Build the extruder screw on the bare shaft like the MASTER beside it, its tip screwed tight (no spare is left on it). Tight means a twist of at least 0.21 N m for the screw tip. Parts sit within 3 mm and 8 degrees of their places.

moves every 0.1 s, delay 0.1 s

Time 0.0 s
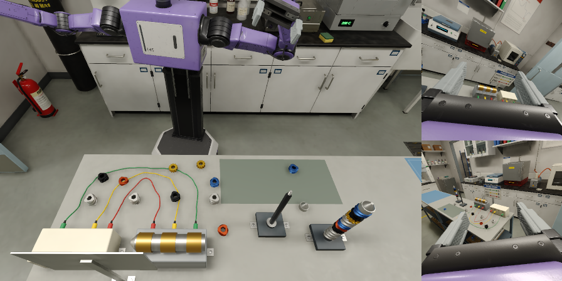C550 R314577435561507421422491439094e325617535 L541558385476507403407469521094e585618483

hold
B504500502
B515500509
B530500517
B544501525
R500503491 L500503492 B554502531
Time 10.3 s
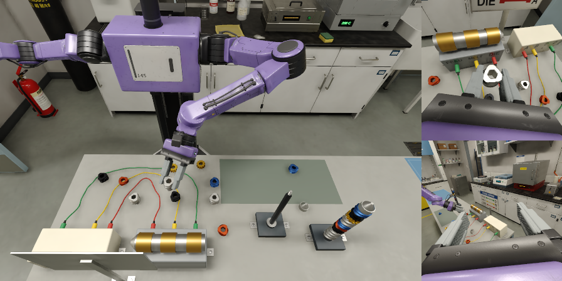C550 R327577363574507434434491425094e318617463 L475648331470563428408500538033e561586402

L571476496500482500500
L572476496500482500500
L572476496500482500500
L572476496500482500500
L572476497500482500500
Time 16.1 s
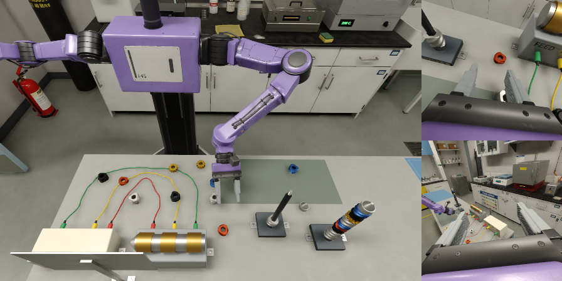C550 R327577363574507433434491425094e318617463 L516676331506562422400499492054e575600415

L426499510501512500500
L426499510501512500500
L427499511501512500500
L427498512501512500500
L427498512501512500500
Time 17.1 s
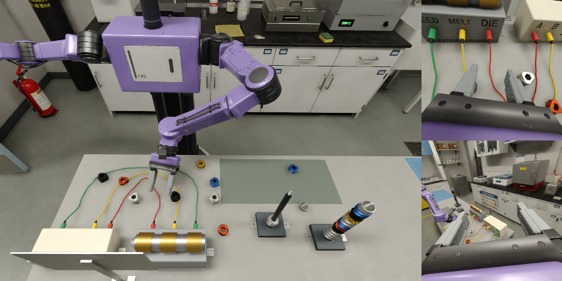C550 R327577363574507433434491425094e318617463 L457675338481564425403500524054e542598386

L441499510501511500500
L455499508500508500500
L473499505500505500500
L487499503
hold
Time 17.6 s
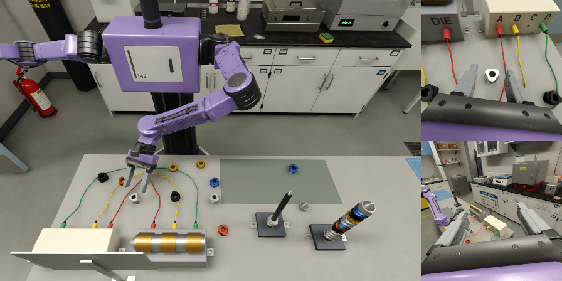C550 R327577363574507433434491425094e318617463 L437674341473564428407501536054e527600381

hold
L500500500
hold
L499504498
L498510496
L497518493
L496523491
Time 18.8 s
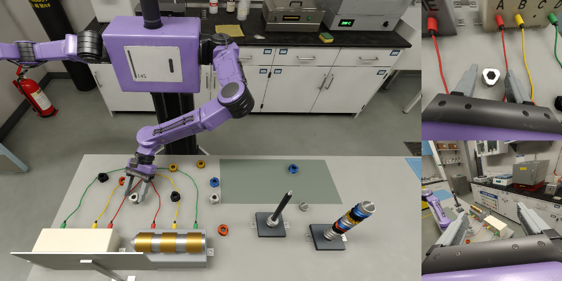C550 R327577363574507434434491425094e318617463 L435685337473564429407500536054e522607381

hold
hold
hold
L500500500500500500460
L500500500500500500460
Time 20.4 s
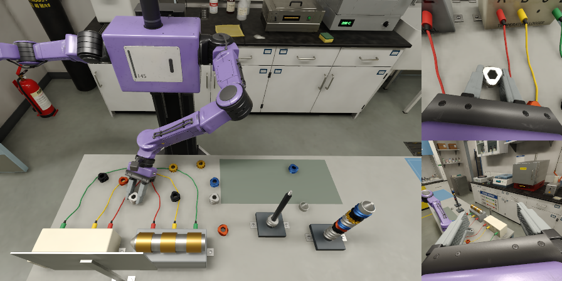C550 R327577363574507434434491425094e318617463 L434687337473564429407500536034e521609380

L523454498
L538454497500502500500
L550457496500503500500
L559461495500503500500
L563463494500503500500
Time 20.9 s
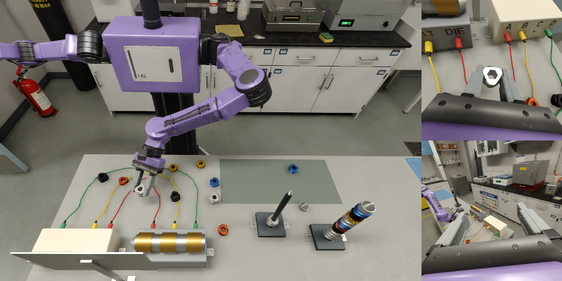C550 R327577363574507434434491425094e318617463 L447670336471564429408500539034e535598384

L564464494500503500500
L564465494500503500500
L565467495500503500500
L565467495500504500500
L566468495500504500500
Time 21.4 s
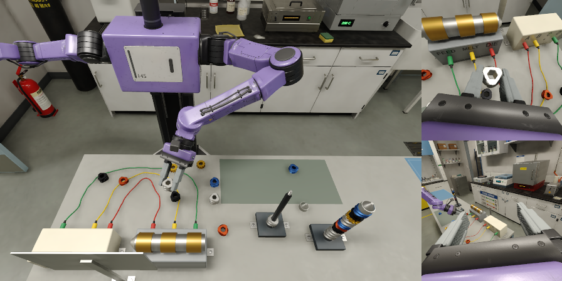C550 R327577363574507434434491425094e318617463 L472656334468565431410500543034e560590399

L566468494500504500500
L566469494
L567470494500503500500
L567471495500503500500
L568472495500504501500
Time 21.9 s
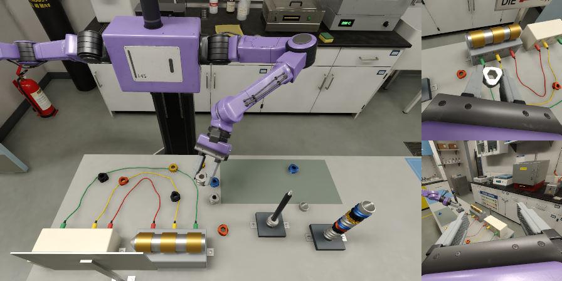C550 R327577363574507434434491425094e318617463 L499644332464565433412500547034e577591423

L568473496500504501500
L568474495499504500500
L569475495500504500500
L569476494500504500500
L570477493500504500500
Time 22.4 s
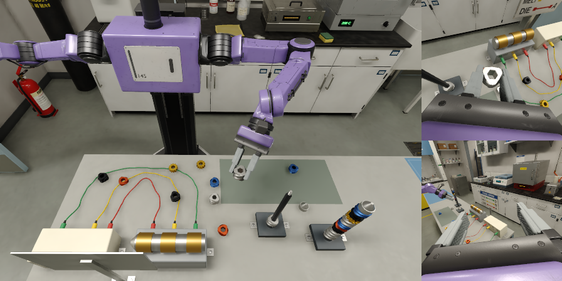C550 R327577363574507434434491425094e318617463 L526633331461564434414500551034e585602441

L570478492500504500500
L570479491500503500500
L568481491500503500500
L558483492
L545487494500502499500
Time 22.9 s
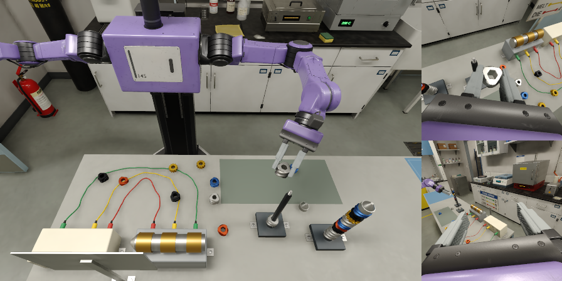C550 R327577363574507434434491425094e318617463 L553625328457564437417500556034e585606445

L527492496
hold
hold
L501499500499500500500
hold
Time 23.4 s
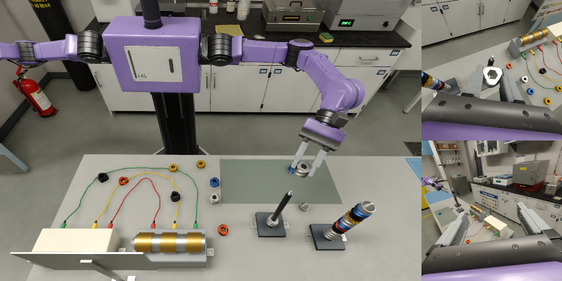C550 R327577363574507434434491425094e318617463 L562622327457565437418500557034e585604444

hold
hold
L494500491
L487500482
L480500472
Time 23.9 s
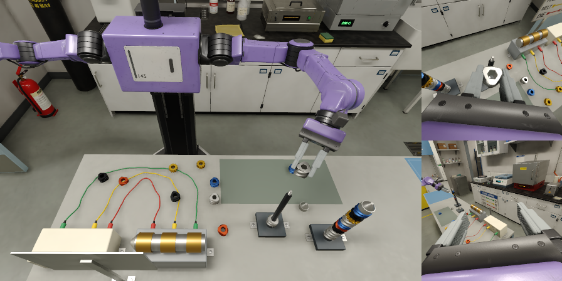C550 R327577363574507434434491425094e318617463 L561622326457564437418501557034e585604444

L476501467
L480506472500500500500
L486513481
L493518491
L498521497
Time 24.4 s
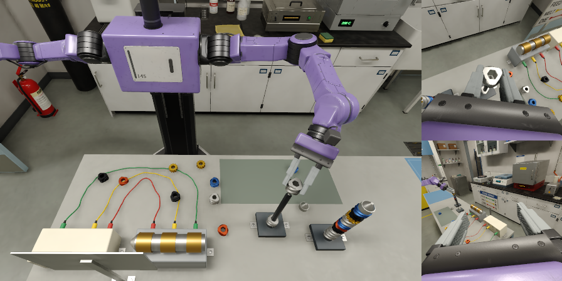C550 R327577363574507433434491425094e318617463 L554625315457565437418501557034e582594434

L500524499
L500528500
L500538500
L500549500
L501557501
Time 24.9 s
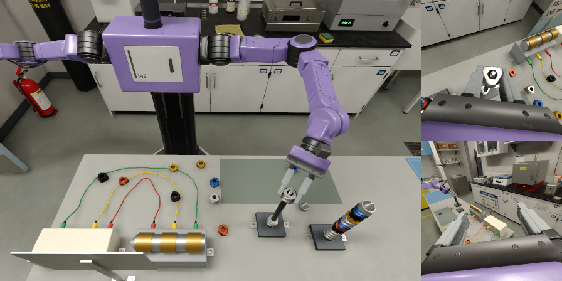C550 R327577363574507434434491425094e318617463 L554637314457564437418501557034e582596433

L501560501
L501561501
L500560500
L500556500
L501549501
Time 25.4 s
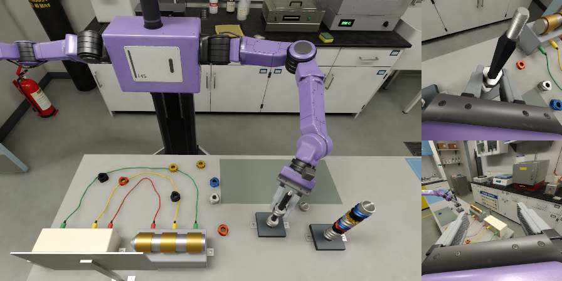C550 R327577363574507434434491425094e318617463 L554661314456564437418500557034e582600430

L501537501
L501525501500500500520
L500513500
hold
L500502500
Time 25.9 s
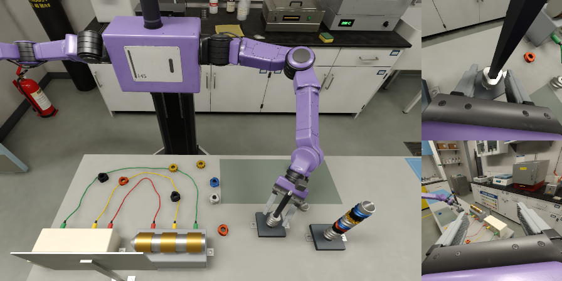C550 R327577363574507434434491425094e318617463 L554673315456564437418500557054e580603426

hold
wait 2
L506497509
L511495519
L512492534
L505492546501501499500
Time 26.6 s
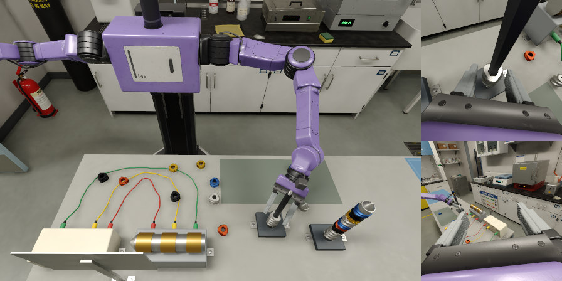C550 R327577363574507434434491425094e318617463 L555673317457564437418501557054e581604428

L485494548501502499500
L464496544501503498500
L445498533501503498500
L435499524501503498500
L430499516501504499500
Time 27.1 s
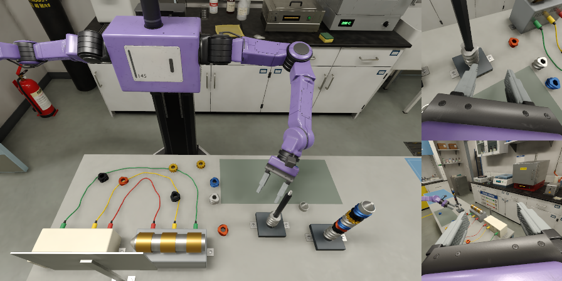C550 R327577363574507434434491425094e318617463 L548671334457566439419502559054e585609446

L429500512501504499500
L428500510501505500500
L428501510501505500500
L428502510501505500500
L428503511501505500500
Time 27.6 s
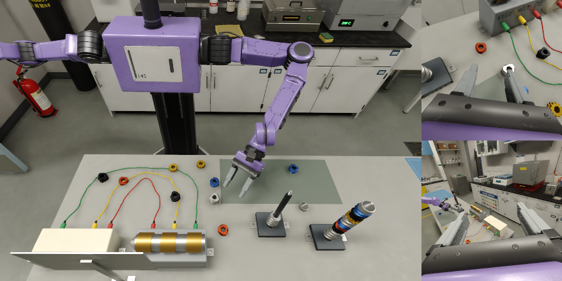C550 R327577363574507433434491425094e318617463 L520671338454568442423502563054e584605438

L428504512501505501500
L428505511500505502500
L429506510500506503500e479503455
L431506509499506503500
L441506507499505503500
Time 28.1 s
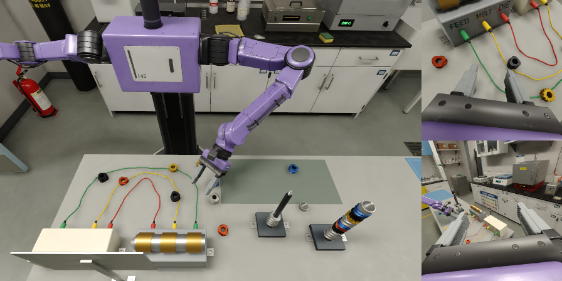C550 R327577363574507433434491425094e318617463 L491673342450568446428501569054e578601420

L455505505499503503500
L473503503
L487501501
hold
hold
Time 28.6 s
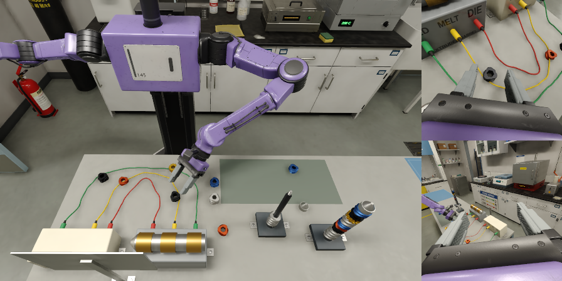C550 R327577363574507434434491425094e318616464 L474675343446566448431500572054e571605409

hold
hold
L498507498
L496514496
L493521494
L493523493
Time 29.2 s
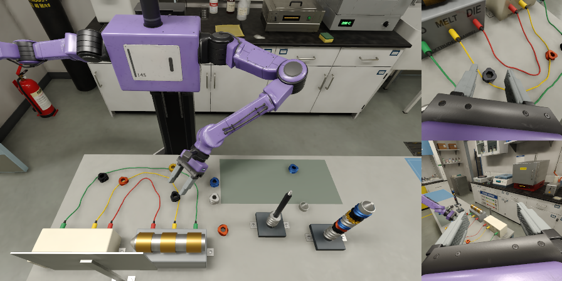C550 R327577363574507434434491425094e318616464 L473676343445566448431500572054e570606408

L493523494
L495522495
L496520496
L497517497
L498511498
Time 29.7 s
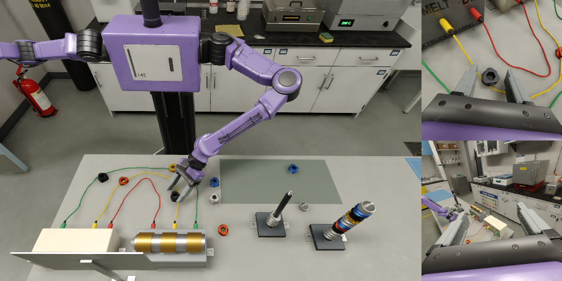C550 R327577363574507434434491425094e318616464 L471685340445566448431500572054e567612404

L499506499
hold
L500501500500500500460
L500500500500500500460
L500500500500500500460
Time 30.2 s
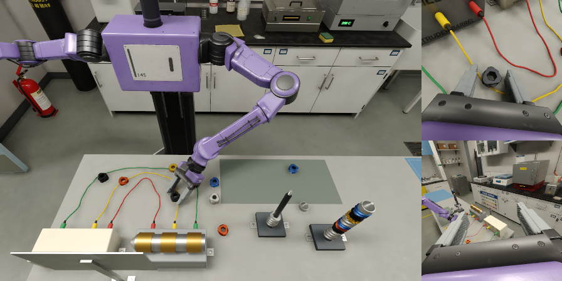C550 R327577363574507434434491425094e318616464 L470688340445566448431500572054e566614404

L500500500500500500490
L500500500500500500490
L500500500500500500490
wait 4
L501489500
L503476500500499500500
L511461497500495500500
L521452495500490500500
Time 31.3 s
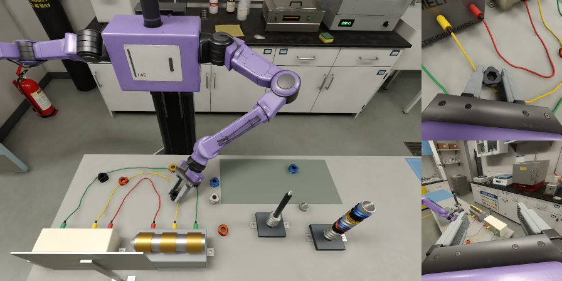C550 R327577363574507434434491425094e318616464 L470686340446566448431500572034e566612404

L533451492500484500500
L543455491500479500500
L549460490500476500500
L552462489500475500500
L553462489500474500500
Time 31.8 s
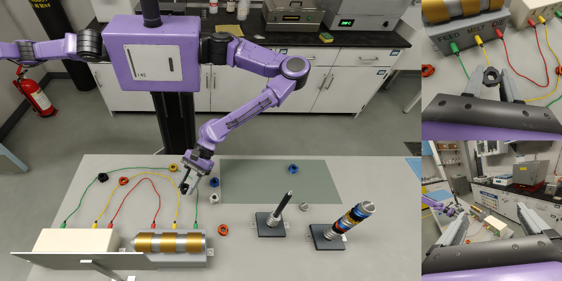C550 R327577363574507434434491425094e318616464 L483668337458566437417500556034e574604413

L553462489500474500500
L554462489500473500500
L554463490500474500500
L554463490500473500500
L554463490500474500500
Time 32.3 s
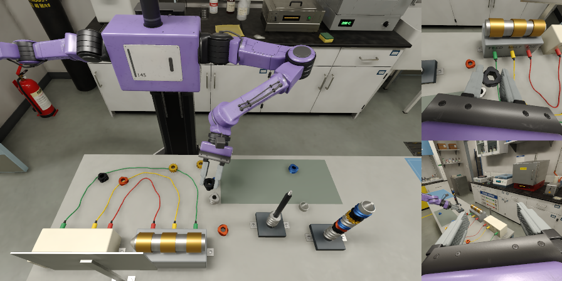C550 R327577363574507434434491425094e318616464 L504653333482566427403500523034e579600424

L554462491500473500500
L555462491499473500500
L554462491499473499500
L555462491500474499500
L554462492500474500500e500494502
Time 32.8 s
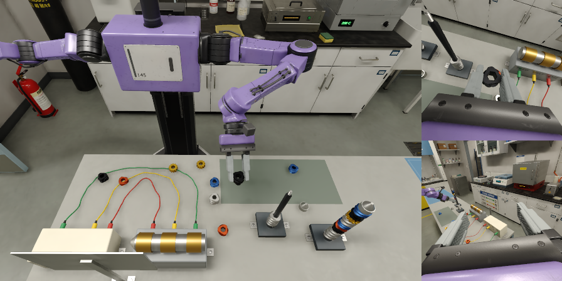C550 R327577363574507434434491425094e318616464 L526638330509566425401499487034e581598429

L553463493500474500500e499495499
L547467494500477500500
L538473495500481500500
L525482497500487500500
hold
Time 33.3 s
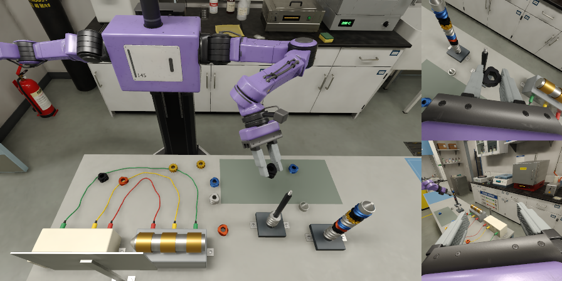C550 R327577363574507434434491425094e318617464 L546625328532566432410499456034e581596429

hold
hold
hold
L505500491
L509500482499500499500
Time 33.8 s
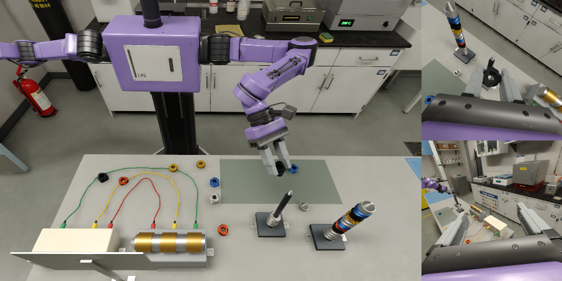C550 R327577363574507434434491425094e318617464 L549622327537566434413499451034e581595429

L515500472
L517501467
L516505470
L513510477
L507515487
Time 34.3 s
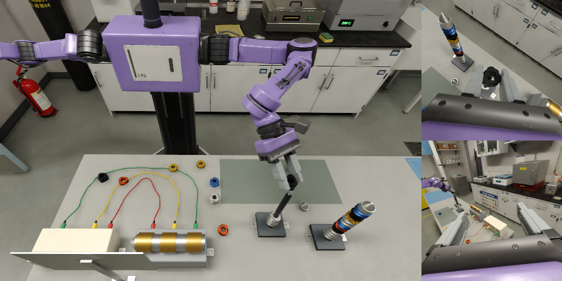C550 R327577363574507433434491425094e318617464 L555623317537565434413500451034e579594424

L503517494
L501519498
L500521500
L500529500
L500539501
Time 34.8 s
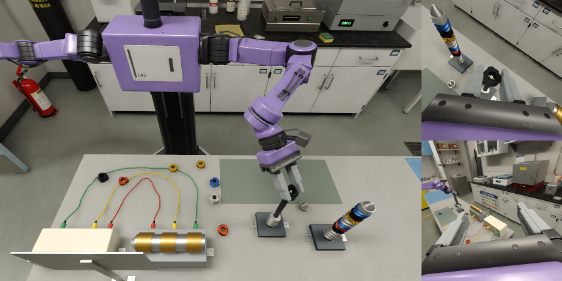C550 R327577363574507434434491425094e318617464 L556631314537565434413500451034e578595423

L501548500
L500553500
L500555500
L500555500
L500551501
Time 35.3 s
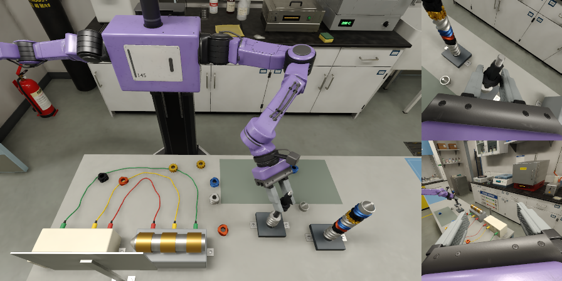C550 R327577363574507434434491425094e318617464 L556650314537565434413500451034e578599421

L500543501
L500532501
L500521500500500500520
hold
hold
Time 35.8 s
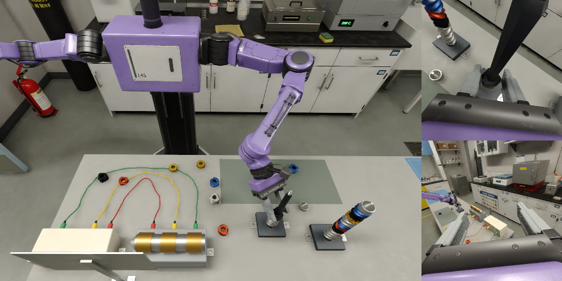C550 R327577363574507434434491425094e318617464 L556665314537565434413500451053e577603419

L500502501
hold
hold
L500500500
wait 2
L495498508
L490496518500501500500
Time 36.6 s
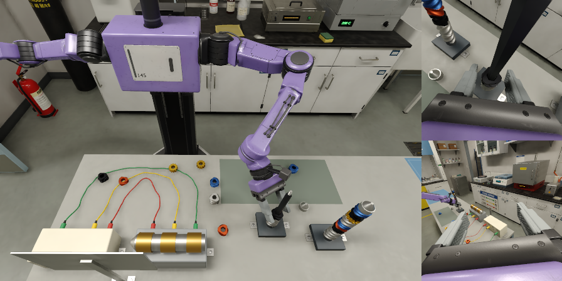C550 R327577363574507434434491425094e318617464 L556666314537565434413500451054e577603418

L481494528500504500500
L473495532500507500500
L466499524500513500500
L463505513500517500500
L462509501500521500500
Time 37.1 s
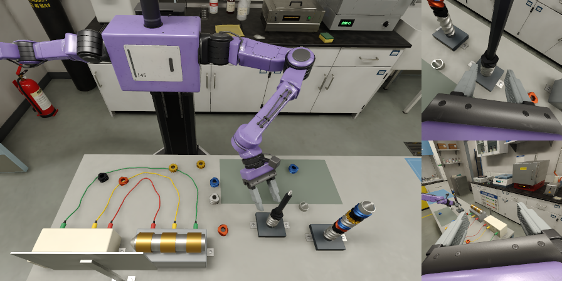C550 R327577363574507434434491425094e318617464 L548664323533565431410500457054e580603424

L463511494500523500500
L463511490499524500500e498505494
L464511487499524500500e496505491
L464512487499524500500e495505489
L465511487499524500500e494504489
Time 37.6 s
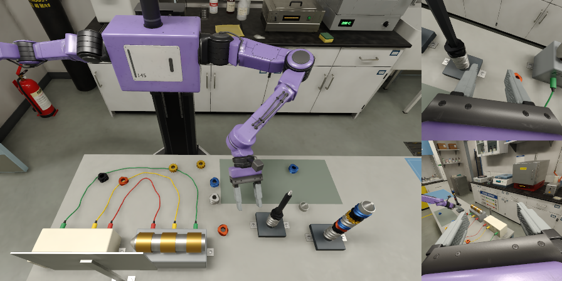C550 R327577363574507434434491425094e318617464 L533668321511565425401500486054e579604423

L465512488500523500500
L466511488499523501500
L469510490499521501500
L474509492499518500500
L483505494500512500500
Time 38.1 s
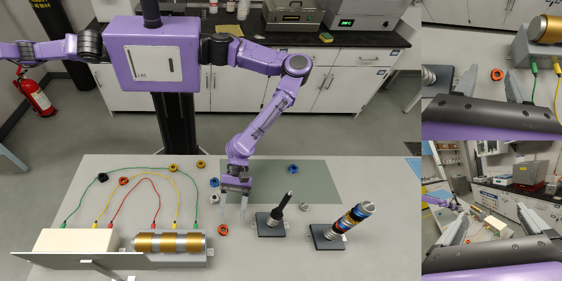C550 R327577363574507433434491425094e318617463 L519673316486564424402500518054e576605417

L491503497500507500500
hold
hold
hold
hold
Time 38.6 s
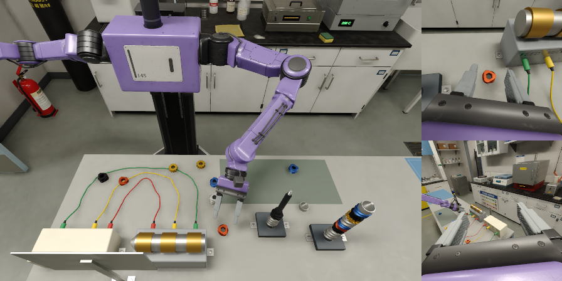C550 R327577363574507434434491425094e318617463 L515674315478564426404500529054e575605415

L499507497
L498514494
L497521491
L497524490
L498524491
L498522493
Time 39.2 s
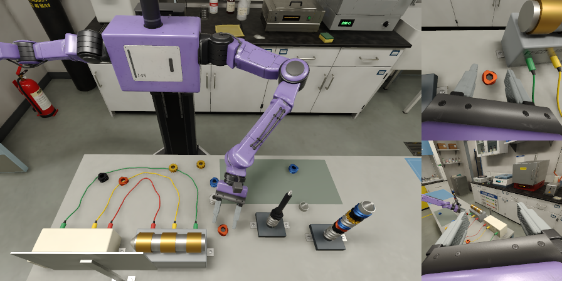C550 R327577363574507434434491425094e318617463 L514680312478564426404500529054e573607412

L498519495
L499517496
L499512497
hold
hold
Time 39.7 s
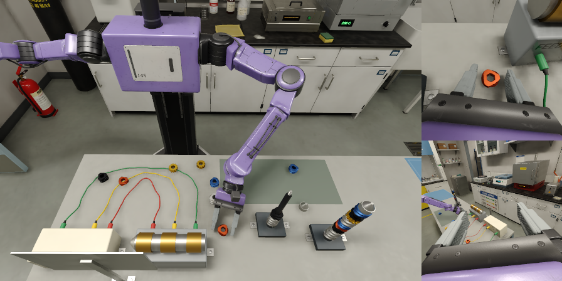C550 R327577363574507434434491425094e318617463 L514688310478564426404500529054e570611408

L500500501500500500460
L500500501500500500460
L500500501500500500460
L501500500500500500490
L501500500500500500490
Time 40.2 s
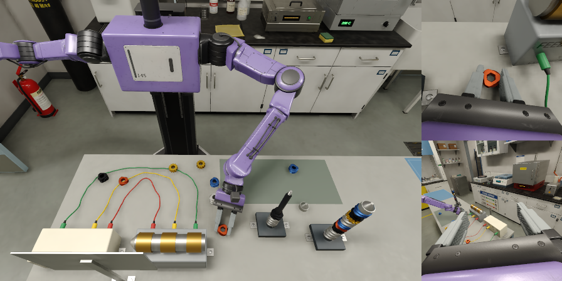C550 R327577363574507434434491425094e318617463 L514688310478564426404500529033e570612408

L501500500500500500490
hold
L500500500
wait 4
L500490500
L501479500
L505464502500499500500
L510455506
L519450512500498500500
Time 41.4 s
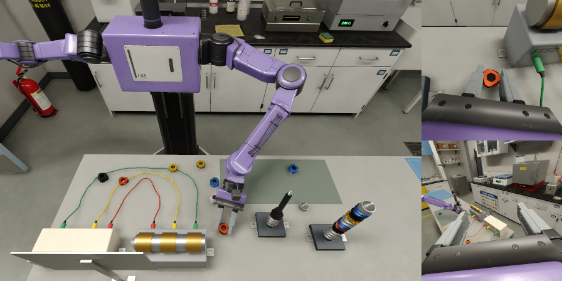C550 R327577363574507434434491425094e318617463 L514683310478564426404500528033e571609410

L529449516499498500500
L536449519499497500500
L539450521500497501500
L539450522500497501500
L539450521
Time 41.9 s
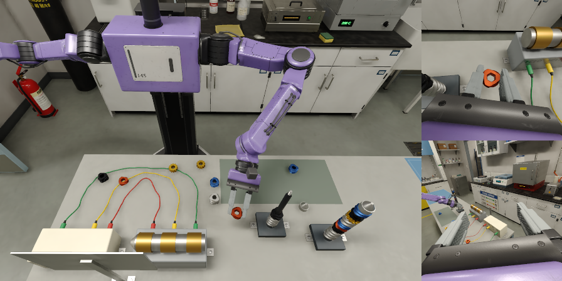C550 R327577363574507434434491425094e318617463 L525663316481563425403501525032e579601424

L540450521500498500500
L540450520500498500500
L540449519
L541449517501498500500
L541449513
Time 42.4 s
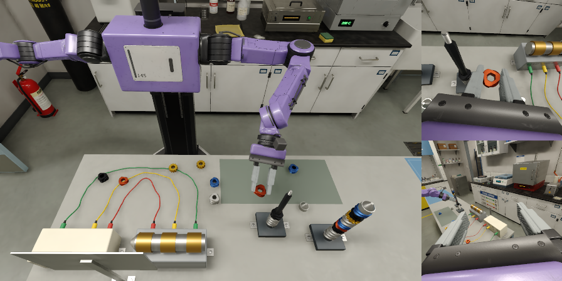C550 R327577363574507434434491425094e318617463 L541643324483563424402500522032e585605442

L540451510501498499500
L534458506500498499500
L527468503
L517481501
L509490500
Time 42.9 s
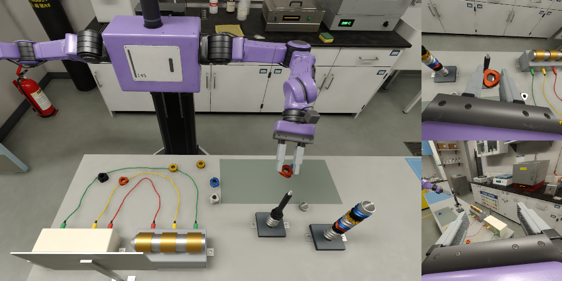C550 R327577363574507434434491425094e318617463 L555625329485564424402500520032e585608449

L503496500
hold
hold
hold
L498500490
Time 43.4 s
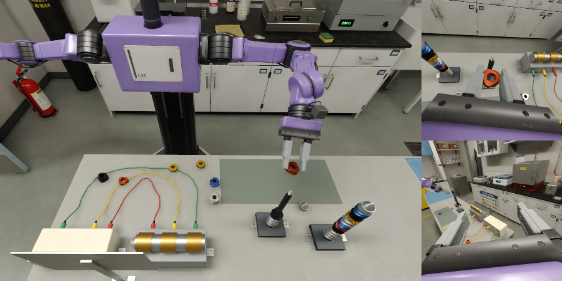C550 R327577363574507434434491425094e318617463 L557623329486564424402501519032e585608449

L495500480
L493500468
L491501462
L493506466500500501500
L495512476
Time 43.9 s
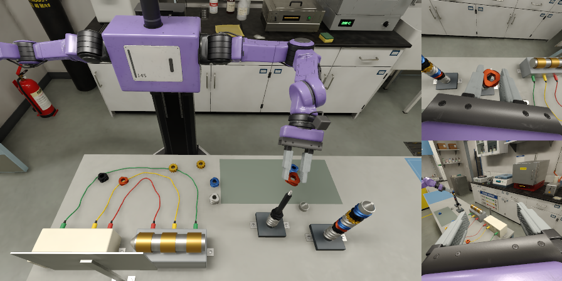C550 R327577363574507433434491425094e318617463 L555623319485564424402501519032e585602442

L497516487
L499519495
L500521499
L500525500
L500533500
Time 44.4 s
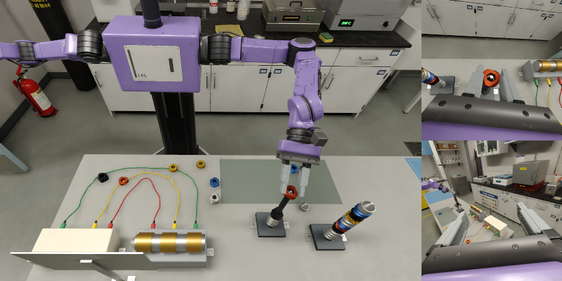C550 R327577363574507434434491425094e318617463 L555630314485564424402500519032e584600437

L500543500
L500552500
L500555500
L500553501
L500546501
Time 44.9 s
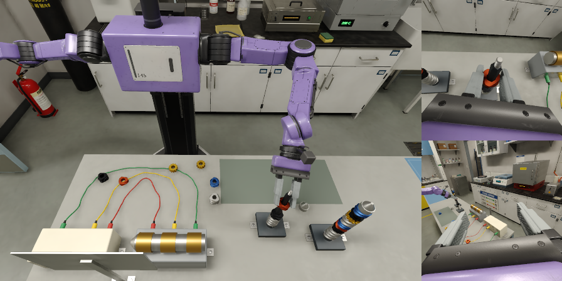C550 R327577363574507434434491425094e318617463 L554648314485564424402500519032e584602436

L500534501
L500523501500500500522
L500512500
hold
hold
